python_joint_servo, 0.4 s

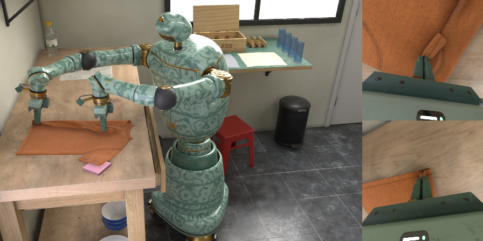R joints 108 22 -89 46 -133 108 30, 714 -268 909, 14 -12 -98, -65 -76 0, 3. L joints 112 7 -92 80 133 -111 69, 534 -16 914, 0 1 -100, -65 -76 -1, 3. Torso joints 202. Base. Camera 1245 1217 1737, -60 -63 -49, -73 68 1
right.servo_j([1.883, 0.391, -1.554, 0.811, -2.330, 1.890, 0.517])
right.gripper.move(0.003)
left.servo_j([1.950, 0.119, -1.597, 1.400, 2.314, -1.932, 1.202])
left.gripper.move(0.003)
torso.move(0.202)
base.move(0.000, 0.000, 0.000)

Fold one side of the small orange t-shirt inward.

right.servo_j([1.883, 0.388, -1.554, 0.805, -2.330, 1.888, 0.516])
right.gripper.move(0.002)
left.servo_j([1.938, 0.122, -1.599, 1.399, 2.298, -1.925, 1.194])
left.gripper.move(0.000)
